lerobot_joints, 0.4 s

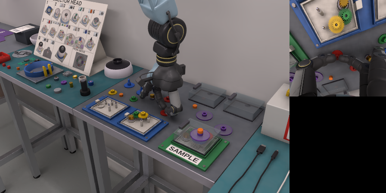R joints 58 52 8 107 -10 22 -86, 461 -480 811, 4 3 -100, 73 68 5, 6, tips 0 -17 158, 30 113 167, 0 12 160, -30 116 164. Torso joints 581. Camera -315 -661 1348, 81 26 -52, 28 -96 -5
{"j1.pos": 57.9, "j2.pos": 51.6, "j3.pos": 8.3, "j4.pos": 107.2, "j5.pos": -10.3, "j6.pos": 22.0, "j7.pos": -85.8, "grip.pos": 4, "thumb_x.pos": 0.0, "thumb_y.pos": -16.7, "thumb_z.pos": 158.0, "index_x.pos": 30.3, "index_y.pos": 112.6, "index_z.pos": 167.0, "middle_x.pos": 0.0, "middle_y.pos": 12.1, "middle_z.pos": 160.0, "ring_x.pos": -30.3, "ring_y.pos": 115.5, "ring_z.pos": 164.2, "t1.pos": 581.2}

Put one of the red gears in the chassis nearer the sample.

{"j1.pos": 58.0, "j2.pos": 51.3, "j3.pos": 8.4, "j4.pos": 107.3, "j5.pos": -10.3, "j6.pos": 22.2, "j7.pos": -85.8, "grip.pos": 0, "thumb_x.pos": 0.0, "thumb_y.pos": -10.7, "thumb_z.pos": 155.0, "index_x.pos": 30.3, "index_y.pos": 108.3, "index_z.pos": 170.0, "middle_x.pos": 0.0, "middle_y.pos": 4.1, "middle_z.pos": 156.0, "ring_x.pos": -30.3, "ring_y.pos": 102.8, "ring_z.pos": 172.7, "t1.pos": 581.2}
